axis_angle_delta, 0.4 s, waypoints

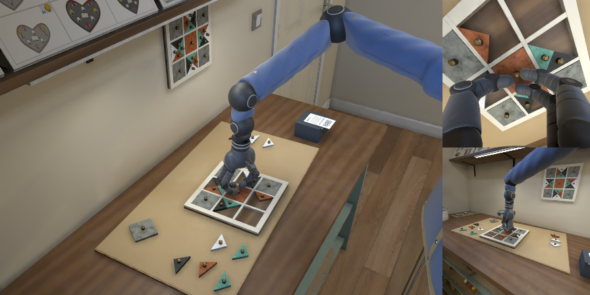R 714 -291 42, 3 4 -100, 73 68 5, 7, tips 0 -17 159, 15 16 161, -15 8 158. Base. Camera 444 764 1004, 24 -77 -58, -96 -29 -1

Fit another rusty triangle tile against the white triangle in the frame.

position: 4.1 -13.9 1.3; rotation: -0.45 0.56 0.70 2.0; gripper: 2.0; thumb: 0.0 -0.5 0.0; index: 0.0 0.5 0.0; middle: 0.0 1.3 0.2
base: 0.0 0.0 0.0
